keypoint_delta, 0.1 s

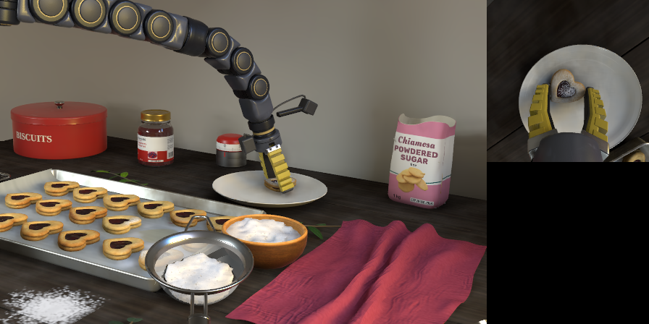R 71 330 1157, 31 94 12, 32 2 -95, 50. Camera 357, 1 25 97, 100 -3 0

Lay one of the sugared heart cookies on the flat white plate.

R500500500502499496499499504
